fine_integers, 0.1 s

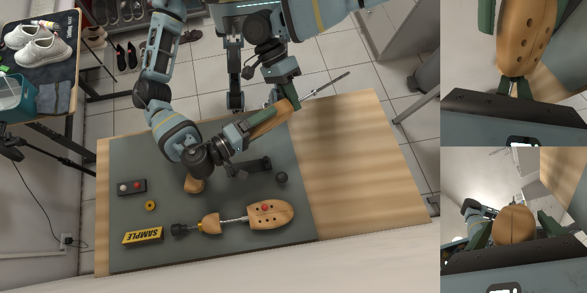R 502 -28 184, -47 88 -1, -5 -3 -100, 96. L 465 40 182, 69 37 -62, -55 -29 -78, 15. Base. Camera 793 -101 787, -35 -8 -93, 4 99 -10
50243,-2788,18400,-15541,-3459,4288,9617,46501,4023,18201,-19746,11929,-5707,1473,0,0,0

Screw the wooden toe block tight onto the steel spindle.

50243,-2788,18500,-15545,-3442,4308,5617,46472,4007,18269,-19747,11914,-5740,0,-9,6,0
